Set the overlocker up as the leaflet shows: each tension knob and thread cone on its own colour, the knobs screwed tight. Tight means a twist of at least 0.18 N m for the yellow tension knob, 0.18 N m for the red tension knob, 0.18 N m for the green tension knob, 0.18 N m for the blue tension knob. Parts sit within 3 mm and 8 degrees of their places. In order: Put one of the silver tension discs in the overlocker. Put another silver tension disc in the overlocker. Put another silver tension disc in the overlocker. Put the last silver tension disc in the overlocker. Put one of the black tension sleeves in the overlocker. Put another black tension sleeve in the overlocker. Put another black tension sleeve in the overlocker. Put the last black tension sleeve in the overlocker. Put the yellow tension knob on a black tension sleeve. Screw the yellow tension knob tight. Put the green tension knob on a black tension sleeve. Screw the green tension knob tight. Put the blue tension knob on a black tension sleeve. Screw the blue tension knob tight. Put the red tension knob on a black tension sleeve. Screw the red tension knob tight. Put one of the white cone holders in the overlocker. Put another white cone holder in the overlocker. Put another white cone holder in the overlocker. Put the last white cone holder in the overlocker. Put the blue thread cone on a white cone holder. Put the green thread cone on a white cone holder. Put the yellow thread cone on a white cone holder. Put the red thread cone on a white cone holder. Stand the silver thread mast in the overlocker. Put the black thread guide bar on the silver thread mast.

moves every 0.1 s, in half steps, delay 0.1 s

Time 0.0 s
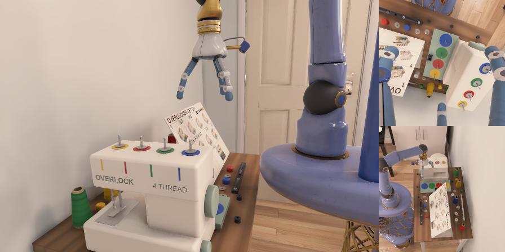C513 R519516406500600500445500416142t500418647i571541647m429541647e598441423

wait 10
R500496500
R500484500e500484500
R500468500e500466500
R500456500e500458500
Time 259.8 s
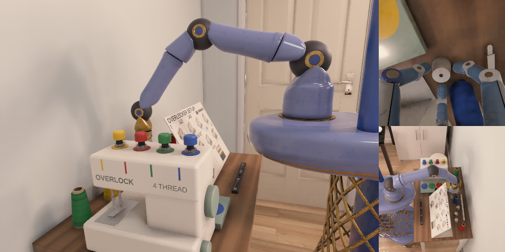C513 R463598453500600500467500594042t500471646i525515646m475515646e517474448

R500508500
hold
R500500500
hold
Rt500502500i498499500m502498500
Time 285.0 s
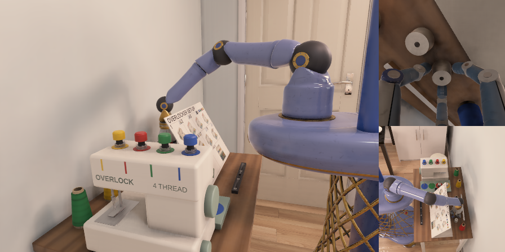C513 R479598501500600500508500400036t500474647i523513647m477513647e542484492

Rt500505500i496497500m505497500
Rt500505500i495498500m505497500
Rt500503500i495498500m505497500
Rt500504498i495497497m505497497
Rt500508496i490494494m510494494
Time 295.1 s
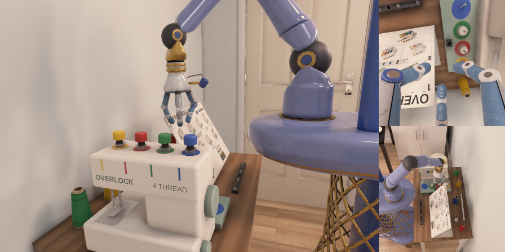C513 R496535436502600500410501455042t500471647i525514647m475514646e559424450

R489442594500550500500
R487448597500550500500
R486454599502548499500
R485460602502546499500
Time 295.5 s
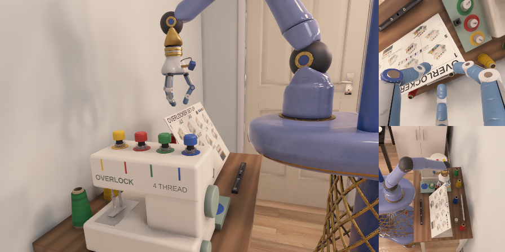C513 R493524457501600499400501491042t500471647i525514647m475514646e564422453

R485464604501548502500e500510532
R486474606503548501500
R487486607502548499500
R484502606503548501500
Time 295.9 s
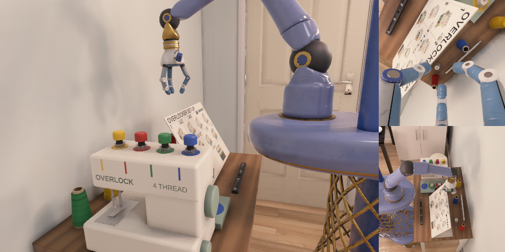C513 R490518480501600498404501527042t500471647i525514647m475514646e562426460

R484518606503548501500
R485538597503548501500
R486560587503548501500
R489578571503546501500
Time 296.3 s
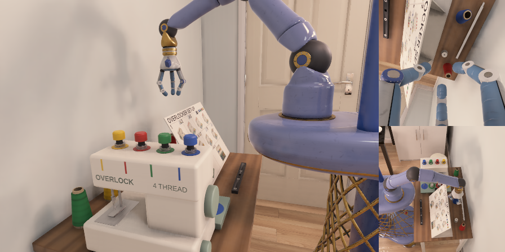C513 R487526502501600499420501560042t500471647i525514647m475514646e556435470

R491592557503544501500
R493600542503530501500
R493606532503514501500
R495608523e477556533
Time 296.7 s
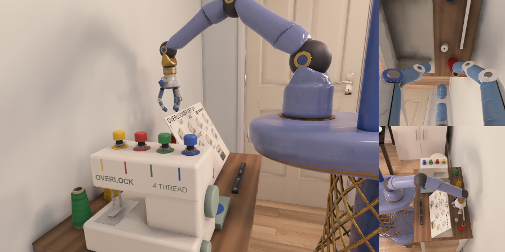C513 R485547513501600499436501577042t500471647i525514647m475514646e548447477

R497608516
R499610509
R499612504
R498608501
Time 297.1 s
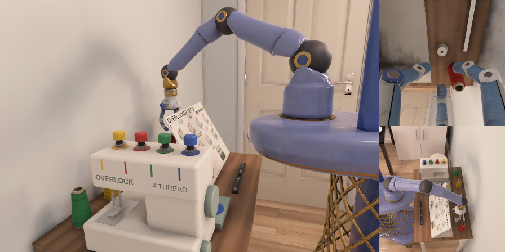C513 R485568515501600499437501577042t500471647i525514647m475514646e544457482

R497602499
R499586496
R499566496
R501536497
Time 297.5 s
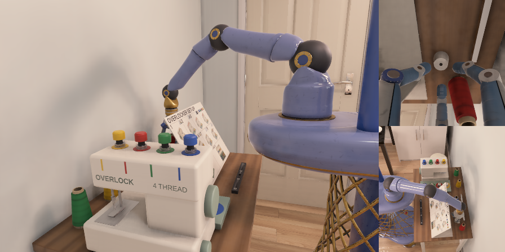C513 R485590515501600499437501577042t500471647i525514647m475514646e538473486

hold
hold
hold
R500510500
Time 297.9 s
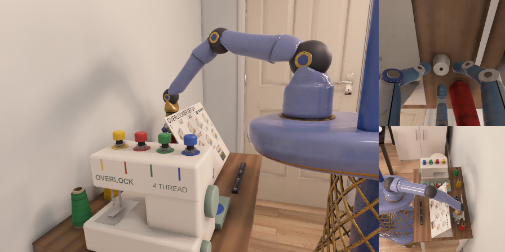C513 R485591515500600500436500577042t500471647i525514647m475514646e538474486

R503522501
R501526502
R500528500
R499524498
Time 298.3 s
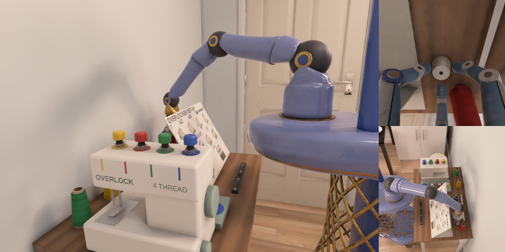C513 R485596516500600500436500577042t500471647i525514647m475514646e537478486

R502518499
R500508500
hold
hold
